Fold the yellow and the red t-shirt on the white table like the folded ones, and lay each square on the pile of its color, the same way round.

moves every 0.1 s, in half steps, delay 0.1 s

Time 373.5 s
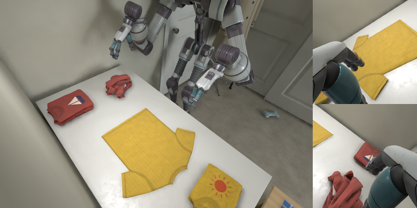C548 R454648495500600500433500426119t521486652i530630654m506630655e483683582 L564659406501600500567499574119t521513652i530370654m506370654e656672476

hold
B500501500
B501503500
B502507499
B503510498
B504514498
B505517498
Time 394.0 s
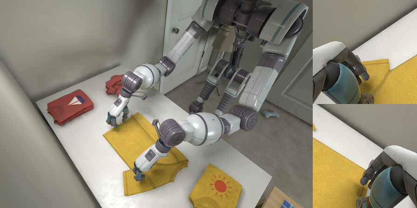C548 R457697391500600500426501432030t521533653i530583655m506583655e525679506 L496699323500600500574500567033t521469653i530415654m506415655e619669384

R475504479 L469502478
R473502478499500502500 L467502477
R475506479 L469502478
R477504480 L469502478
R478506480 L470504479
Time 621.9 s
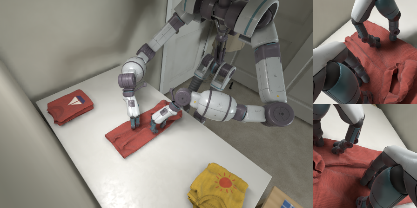C548 R478707401500600499519499402027t521534653i530582655m506582654e488672536 L513708390500600500586500551021t522463653i529422655m506421655e648652375

L509502491
Ri500502499 Lt499502500
Rt499497500
Rm500501501
Lt499502500
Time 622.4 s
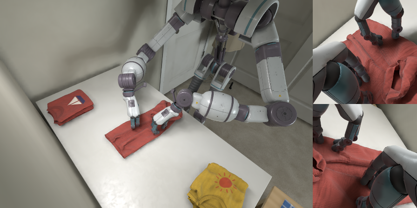C548 R478707401500600499519499402028t521534653i530583654m506582654e488672536 L515709388500600500586500551022t522463653i530421655m506420655e650651375

Rt500498500 Lm499500499
Ri500500501
Ri500503501m501500500
Rt500503499i500501500m500498499 L501500498t499500500i500501500
Rt501506499i500498499m500497499 L501490498t500496499i500503499m501501500
Rt501506499 L503478499t501493499i499505499m501502500
Rt500506500i500497500 L505460503
Rt500503500i500499500 L510450512t500504501i500497501m500499501
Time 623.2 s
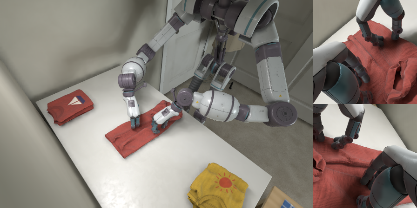C548 R478708401500600499519499402023t522538652i530582654m506580654e488672536 L515706388500600500586500551017t522460652i530424654m506421654e651650374

Rt500501500m500499500 L514448527t499506501
Rt500499500 L518454540t499505501e501486494
Rt500498500 L520460554i500499500e497492496
Rt500497501i500501501 L519468565e493504501
L520486572501504498500e490514506
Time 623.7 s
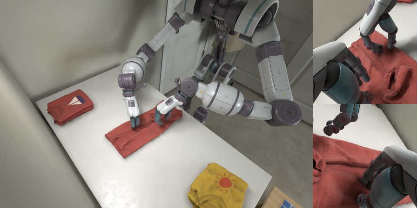C548 R478707400500600499519499402020t522540652i530581654m506579654e488672536 L519693396499600500586500551022t521463653i530421655m506421655e651647372

L519496574502506496500e489516508
L519506579503508495500
L519512579503510495500
L515520570503510495500
L504524551502510496500
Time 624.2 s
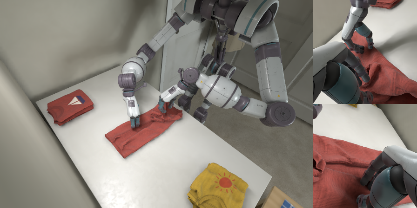C548 R478708401500600499519499402021t522538653i530581654m506579654e488672536 L525693417502600501589497546022t521463653i530421655m506421655e649652375

L495536529502506496500
L491542513
L493536505
Rt500498500 L494524499e501502503
L493512492
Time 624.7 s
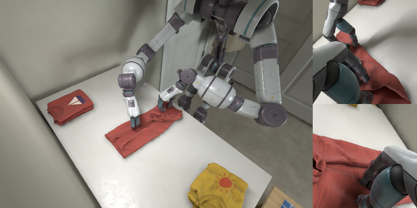C548 R478708401500600499519499402022t522538653i530581654m506579654e488672536 L525701425505600502591495542022t521463653i530421655m506421655e646658379

L490504484
L483504476
L477504466
L475502461
L476502457
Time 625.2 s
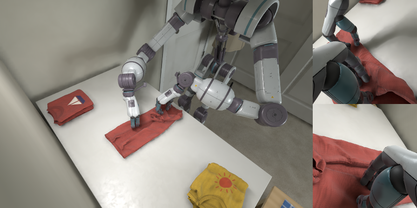C548 R478708401500600499519499402022t522537653i530581654m506579654e488672536 L521703420505600502591495542022t521463653i530421655m506421655e645656378

L479502461
L483500463
L485492466e495484487
L491484469
L501474476499502502500
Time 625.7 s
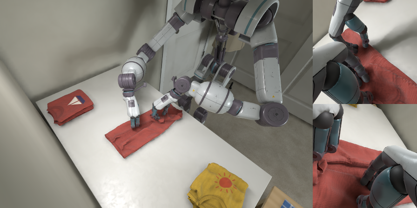C548 R478708401500600499519499402022t522537653i530581654m506579654e488672536 L516703410505600502591495542022t521463653i530421655m506421655e644654376

L512466481
R500504500502500501500 L520464486499502502500
L525468486498502504500
L531472486498502504500
L538474490498504504500
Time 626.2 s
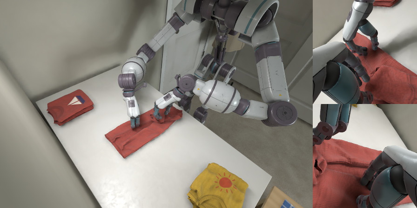C548 R478708400500600500519500402022t522537653i530581654m506579654e488672535 L519694404503600501591497541022t521463653i530421655m506421655e649648372

L539478493
L538484496499502502500
L528490498
L516494499
L507498499
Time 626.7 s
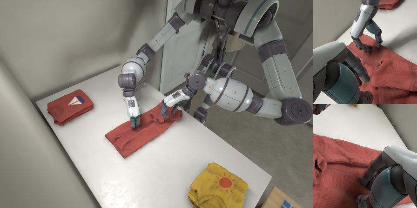C548 R478708401500600500519500402022t522537653i530581654m506579654e488672535 L529689403500600500592500539022t521463653i530421655m506421655e660642371

hold
hold
hold
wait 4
R497498501m500500501 Lt500503500i500497500m500498500
R499490502500502500500t500496501i500503500m500503501 L504500500t500506500i500494500m500494500
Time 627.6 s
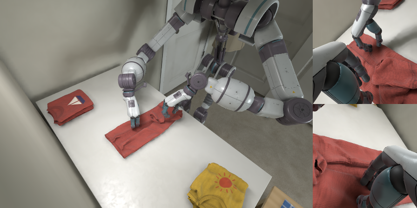C548 R478708400500600500519500402022t522537653i530581654m506579654e488672535 L530689403500600500592500539022t521463653i530421655m506421655e661641371

R498476504500504500500t500493501i500505500m500507501 L512500504499500502500t500509500i500492500m500492500
R499464506500506500500t500492500i500506500m500509500 L517500506i500494500
R503452508500508500500t500494500 L525500508499502502500e527484500
R507452512500510500500 L529500510501502503500e531480500
R514456518500512500500 L530502512500502504500m500499500e535484502
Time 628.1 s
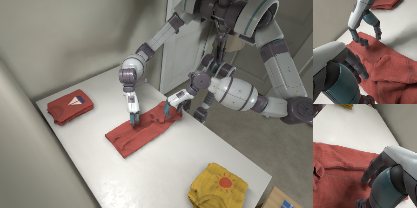C548 R478699402500600499513499401039t522529653i530588655m506588655e486671536 L534689404499600499593501538039t521472653i530412655m506412655e665640371

R523470527500512500500 L531504513498502504500
R534472535498514499500 L531502515
R542474545498514499500 L528500516498502504500
R550480553498514499500 L528504516
R554484558500514500500 L525502517499502502500
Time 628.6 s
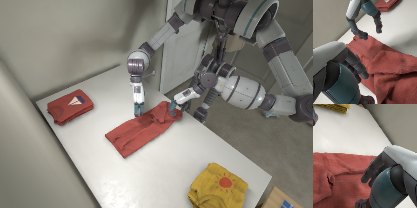C548 R486690411500600498501498400040t521528653i530588655m506589655e487673544 L542689408495600498593505536040t521473653i530412655m506411655e674636372

R557486561500514500500 L521502517501502503500
R556490559498514499500 L520504519
R555496556498514499500 L519508520499500502500
R552500552500516500500 L518514522
R556504550500516500500 L515520523
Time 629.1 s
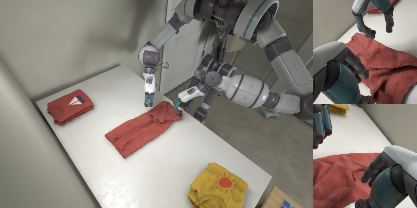C548 R501687427500600496487496401040t521528653i530588655m506589655e494679559 L547691413493600498593507535040t521473653i530412655m506411655e680635373

R562506546499516502500 L514524522
R566510543499518502500 L511528519
R566512539498518499500 L508528515
R563518535498518499500 L505528509
R557520530499516502500 L501528503e501504503
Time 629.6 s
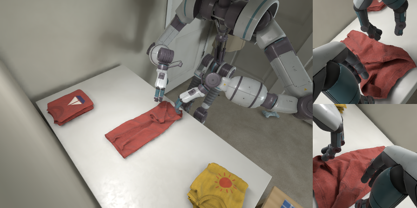C548 R517690439499600494470494405040t522528653i530588655m506589655e506686569 L550697418493600497593507535040t521473653i530412655m506411655e682638376

R551530523499516502500 L500530500
R541540516500514500500 L499530497
R528552511502510501500 L500530500
R515554505502506501500 L500526500
R506550501500504500500 L500524500
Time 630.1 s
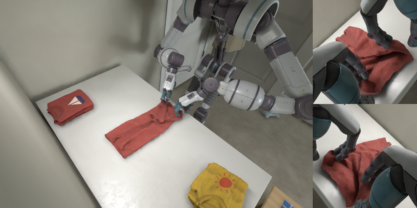C548 R528700444497600494458493409040t522528653i530588655m506589655e520692575 L550705418493600497593507535040t521473653i530412655m506411655e682641378

R502540501 L500520500
R499528502 L499514502
R500516500 L499508502
hold
hold
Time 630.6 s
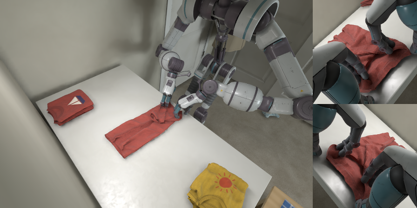C548 R529707444497600493457493410040t521528653i530588655m506588655e523692579 L550709418493600497593507535040t521473653i530412655m506412655e682643379

hold
hold
Rt500499500
hold
hold
Lt501500501
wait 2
Lt501500500
Rt500500501i500499500m500499500 Lt500497500i500501500m500501500
R498502499t500504500i500495500m500495500 L498502499t500494500i500504500m500505500
R499502497t500505500 L496502498t500493500i500505500
R497504496t500506500i500495500m500495500 L495502497t500493499i500505500m500505500
R497502496t500505500i500495500m500495500 L495502497t500494499i500505500m500505500
R497502496t500505500i500495500m500495500 L495502497t500495500i500505500m500505500
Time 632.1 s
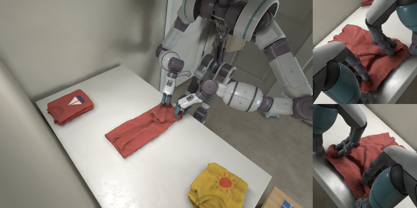C548 R529707444497600494457493410032t521531654i530583655m506584655e523693579 L550709418494600497593507535029t521466654i530417655m506416655e682643379

R497502496t500505500i500495500m500495500 L496502498i500505500m500505500
R497502496t500506500i500495500m500495500 L496502498t500496500i500505500m500505500
R497502496t500506500i500495500m500495500 L496502498t500495500i500505500m500505500
R497502496t500506500i500494500m500494500 L495504497t500494500i500506500m500506500
R497502496t500506500i500494500m500494500 Lt500495500i500506500m500506500
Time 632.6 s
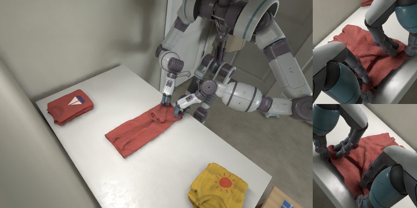C548 R528707443497600494457493410017t522538654i530575655m506577655e523693578 L549709417493600497593507535015t521460654i530424655m506424655e681643379

R497502496t500506500i500494500m500494500 L496504498t500494500i500506500m500506500
Rt500506500i500494500m500494500 L496504498t500493500i500506500m500506500
R499504497t500507499i500494499m500494499 Lt500493499i500506499m500506499
Rt500507499i500493499m500494499 Lt500492499i500507499m500506499
Rt500507499i500494499m500497499 L498504499t500493499i500507499m500506500
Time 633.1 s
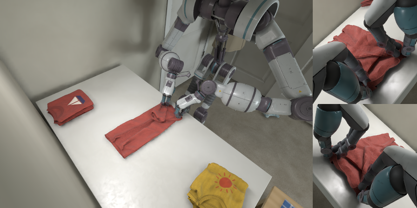C548 R528707442497600493457493410001t522546654i530567655m506569655e523693578 L548709417493600497593507535000t521453654i530433655m506433655e680644379

Rt500504498i500496499 Lm500505500
Rt501515495i499491497m500494498 Lt501487496i499508497m500503499
Rt502525491i499485494m501491497 Lt502476492i499515494m501505497
Rt503529489i499482492m501490496 Lt503467487i499521491m501508495
hold
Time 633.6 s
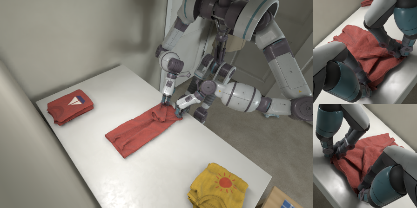C548 R528707442497600493457493410000t521549653i530564655m506566655e523693577 L548709417493600497593507535000t521453655i530434656m506438655e680644379

hold
hold
R496494498501500498500 L499494497
R495484496 L497484496501500498500
R492474494501500498500 L495472496
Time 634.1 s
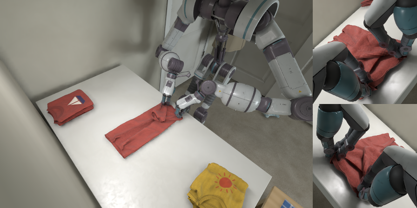C548 R528707442497600494457493410000t521552653i531563654m506566655e523693577 L548709417493600497593507535000t522450654i534435656m506438654e680644379

R492468494504500497500 L495466493501500498500
R493464492 L495464493504500497500
R491464491503500499500e478496472 L495464493
R492470494 L496468494501500498500
R494476495501500498500 L497478496501500498500
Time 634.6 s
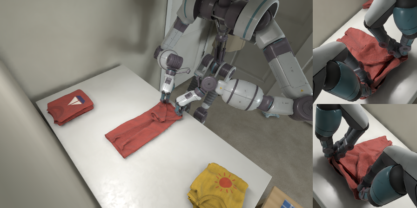C548 R526699440499600495457495410000t521552653i531563654m506566655e519692571 L546700415495600499593505536000t521450654i534435656m506438654e678641376

R499488497 L498488499
hold
hold
hold
hold
R498496499 L498498499
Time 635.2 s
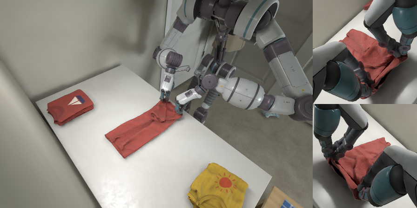C548 R525695440500600496457496410000t521552653i531563654m506566655e518692568 L546697415496600500593504536000t521450654i534435656m506438654e678639375

R496490498 L496492498501500498500e493492492
R494482495501500498500 L494484495
R490476493 L493476492501500498500
R487468489504500497500 L487468489504500497500
R485460486504500497500 L484460488
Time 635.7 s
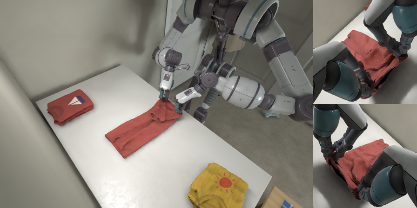C548 R523691439501600496457497410000t521552653i531563654m506566655e516692565 L544692413497600500593503536000t521450654i534435656m506438654e676638373

R478452480504500497500 L478452482502500496500
R473450478504500495500 L475450479503502495500
R467446472504500495500 L469448473504500495500
R464446469504500495500 L464446469504500495500
R462446468504500495500 L462448468504500495500
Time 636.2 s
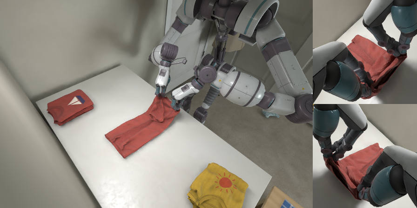C548 R517678433504600500457502410000t521552653i531563654m506566655e510689551 L537679408500600504593498536000t521450654i534435656m506438654e669635369

R459450466504500495500 L460450464504500495500e454482480
R454452462504500495500 L456454463503500495500
R451456460504500495500 L451456460503500495500
R449460459504502497500 L450462457504500495500
R448468456502502496500 L448468456504500497500
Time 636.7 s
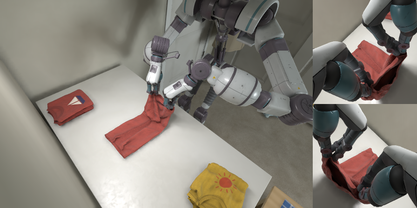C548 R505665423508600504458508410000t521552653i531563654m506566655e501682534 L526666398505600508593493535000t521450654i534435656m506438654e656631364

R449476455503500495500 L446476456504500497500
R446482456504500495500 L444482455504502495500
R442486454504502495500 L442488454504502495500
R441488453504504497500 L442490451503502495500e445490495
R441494453504502497500 L442492451503502495500e444490497
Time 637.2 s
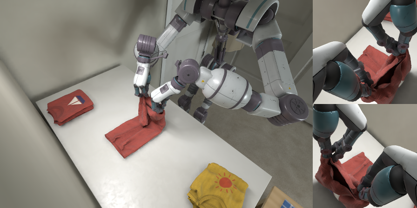C548 R490659411513599508457513411000t521552653i531563654m506566655e494674520 L511661386509599512593487534000t521450654i534435656m506438654e641630363

R442496454502502496500e463456475 L442496454504502497500e443494499
R442504454503502495500e452450483 L442506454504500497500
R441510453503502495500e464456478 L442508451503500495500
R441516453503502495500 L441514453503502495500
R442522454502502496500 L442522454504502497500
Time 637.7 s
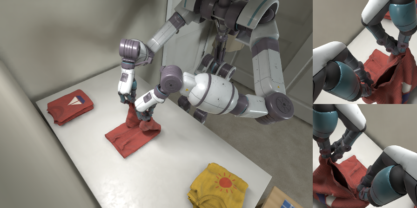C548 R475660398518597513457520412000t521552653i531563654m506566655e486662512 L495661373515598516593481532000t521450654i534435656m506438654e625628363

R446526456502502496500e476462481 L448526456504502497500
R451530460502502496500e473458487 L451528460503502495500
R451538465502504496500e486470482 L451538463503500495500
R454550466502504496500 L452550465502500496500
R459560466504502495500 L456558467504502497500
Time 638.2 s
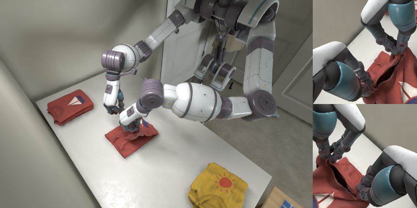C548 R461668387523596516456525414000t521552653i531563654m506566655e481652506 L482669362520596520592475529000t521450654i534435656m506438654e609628366

R462560468504502495500 L460558469504502497500
R466558474502502496500 L467558472502502496500
R470556479501502498500 L472554480502502496500
R477552484501502498500 L477548484502502496500
R482544487501502498500 L482542487502500496500
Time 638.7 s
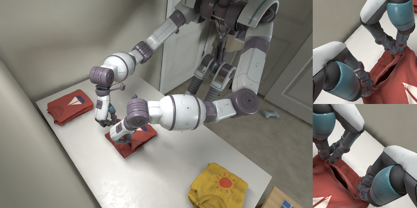C548 R452683380528594520456531416000t521552653i531563654m506566655e483649498 L473684355524594524592470526000t521450654i534435656m506438654e595631371

R487538489501502498500 L487536491501500498500
R490528493 L490530493
R493518496500500500500 L493520496500502500500
R496512498 L497510496
L498504499498500499500
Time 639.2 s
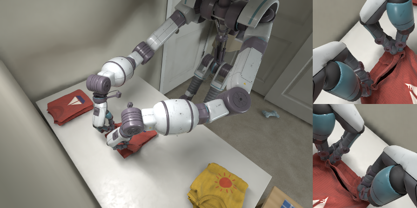C548 R449691378530593520456532416000t521552653i531563654m506566655e485648494 L470692353526593525591468525000t521450654i534435656m506438654e589633375

L500502500
hold
hold
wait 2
R499506497503500499500 L499506497
R498514495 L499514493501500498500
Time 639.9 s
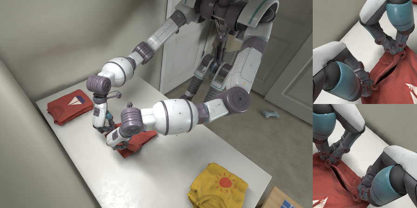C548 R449691378530593520456532416000t521552653i531563654m506566655e485648494 L470693353527593524591468525000t521450654i534435656m506438654e588633375

R497520492501500498500 L498520490
R495524493 L496524489503500499500
R495524493 L495526491
R496524494 L496524494
R498520495500500500500 L497520496e490498502
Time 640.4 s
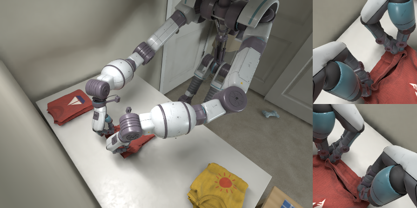C548 R448696376531593521456534417000t521552653i531563654m506566655e486647491 L469697351527593526591466525000t521450654i534435656m506438654e585634377

R497516496 L497516496
R499510497 L497508496
hold
hold
hold
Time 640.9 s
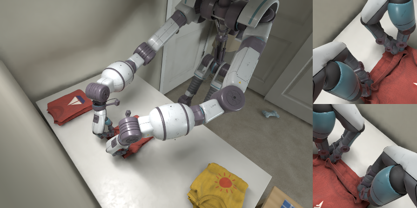C548 R448700375531593521456534417000t521552653i531563654m506566655e487647490 L469701350527593526591466525000t521450654i534435656m506438654e584634378

hold
hold
L502500501
L502500501501500498500
hold
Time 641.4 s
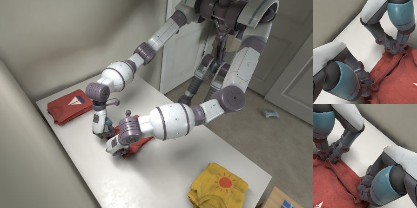C548 R448700375531593521456534417000t521552653i531563654m506566655e487647490 L469701350527593526591466525000t521450654i534435656m506438654e584634378

hold
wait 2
Rt503521491i498487494m500493496 Lt503474490i495516493m500505497
Rt501505497i499501499m500503498 Lt501491495i496504497m500495499
Rt500486500i500515500m500512499 Lt500511499i498488499m500485500
Rt501484501i500519500m500516500 Lt502517499i499483499
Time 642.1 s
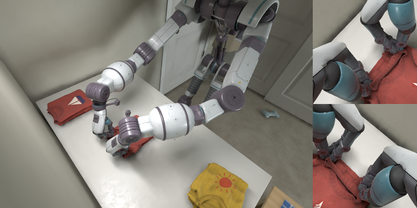C548 R448700375531593521456534417000t521552652i530565655m505568654e487647490 L469701350528592526591466525000t519450653i531433655m506435654e584634378

Rt501481501m500514501 Lt502520501i498483500m500485501
Rt500490501m500507501 Lt500511500i499490500
Lt500503500i499498500m500494500
Lm500498500
hold
hold
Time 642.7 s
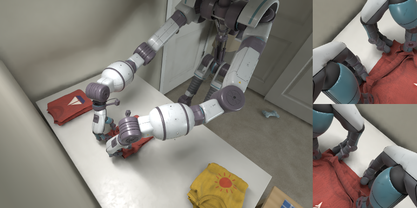C548 R448700375531593521456534417031t521533654i530583655m506584655e487647490 L469701350528592526591466525030t522467653i529417655m506417654e584634378

R496500498 L498500499499500502500
R493500496499500502500 L495500496498500504500
R489500490496500505500 L489502490496500505500
R483502485494500508500 L481502484494500508500
R478502482492500512500 L476500481490500511500
R474500480491500513500 L477500478489500513500
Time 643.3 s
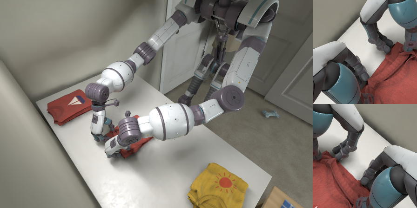C548 R445700373528594519455530416031t521533654i530583655m506584655e487646489 L466702348524594523592470526030t522467653i529417655m506417654e583634379

R474498480489500513500 L477498478489500513500
R476494481489500513500 L477494478491500513500
R480490486489500513500 L484490483489500513500
R487486494489500513500 L493488492490498511500
R496478503490500511500 L501478498492498512500
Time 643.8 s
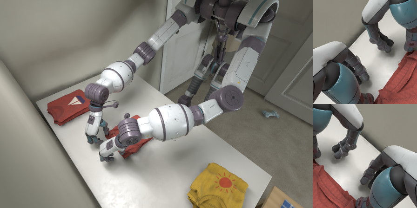C548 R438699368517598510453518414031t521533654i530583655m506584655e487646489 L460701342514598514595483528030t522467653i529417655m506417654e583634379

R501468507490498511500 L504466500492498512500
R501458507493498510500 L509458500493498510500
R501452507494498508500 L509454500493500510500e538492477
R502458505495498506500e484502523 L510458498494500508500
R500470504496500505500 L507468499496500505500
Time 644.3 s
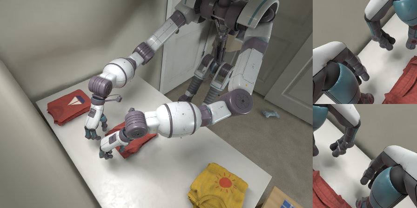C548 R437690369507600503453506412031t521533654i530583655m506584655e485650496 L461691341504600507595494530030t522467653i529417655m506417654e593635374

R499482502496500503500 L503482499
R499492502 L500492500
hold
hold
hold
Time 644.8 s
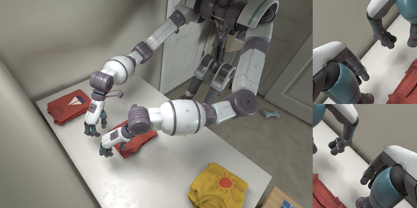C548 R437686369505600500453502412031t521533654i530583655m506584655e483650499 L461687341502600504595497530030t522467653i529417655m506417654e596634372

R505500503500502500500t500498500i500502500m500502500 L505500504499500502500t500504500i500496500m500496500
R512498508t500494500i500506500m500506500 L511498510t500507500i500493500m500493500
R522496515499504502500i500506500 L521496517499502502500t500506500
R530492521498508504500 L531492524498502504500
R540494531498510504500 L541492534498504504500
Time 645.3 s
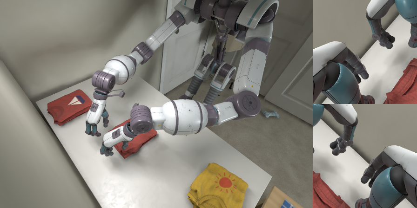C548 R439685371504600500451502413040t521528654i530588655m506589655e483652501 L464686343501600504595498530042t521473653i530411655m506411654e599635371

R549494537498510504500 L549494540498506504500
R554496540497512505500 L552494544498506504500
R556498541497514505500 L555496547497506505500
R556500541498514504500 L555498547497506505500e569504492
R554498540498512504500 L553500546498506504500e564502492
